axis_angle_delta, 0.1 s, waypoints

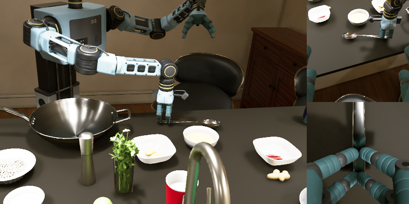R 562 -12 25, 0 0 -100, 43 -90 0, 0, tips 19 -7 128, 19 10 130, -19 4 129, -19 -6 130. L 524 308 324, 45 -70 -55, -87 -49 -8, 112, tips 19 66 131, 19 -66 131, -19 -66 131, -19 66 131. Camera 1180 -1054 671, -49 76 -43, 83 56 5

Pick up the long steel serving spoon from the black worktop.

right position: 0.0 0.0 -0.8; rotation: 0.59 -0.80 -0.05 0.4; gripper: 0.0; thumb: 0.0 -0.7 0.2; index: 0.0 0.1 -0.1; middle: 0.0 0.5 0.0; ring: 0.0 -0.3 -0.2
left position: 0.0 0.0 0.0; rotation: 0.05 0.05 -1.00 0.6
